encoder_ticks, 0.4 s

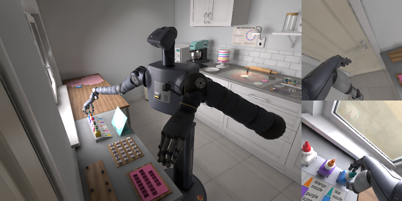R joints -16 55 58 36 73 -61 -62, 209 -828 101, 0 0 -100, 92 -38 0, 33, tips 15 23 124, 24 70 126, 6 71 125, -10 40 66, -22 40 59. L joints 71 71 -37 122 76 -97 42, 465 324 474, 0 0 -100, -100 0 0, 96, tips 15 12 123, 21 -106 124, 4 -106 125, -13 -107 122, -28 -104 102. Torso joints 802. Base. Camera 809 578 860, -64 -63 -44, -67 74 -7
1868,2676,2713,2456,2879,1352,1347,33,15,23,124,24,70,126,6,71,125,-10,40,66,-22,40,59,2852,2853,1629,3437,2908,944,2530,96,15,12,123,21,-106,124,4,-106,125,-13,-107,122,-28,-104,102,802,0,0,2048

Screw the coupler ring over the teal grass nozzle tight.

1858,2667,2717,2475,2870,1362,1378,10,15,34,123,23,62,125,6,64,124,-10,40,65,-21,39,58,2852,2853,1629,3437,2908,943,2531,96,15,12,123,21,-106,124,4,-106,125,-13,-107,122,-28,-104,102,802,0,0,2048
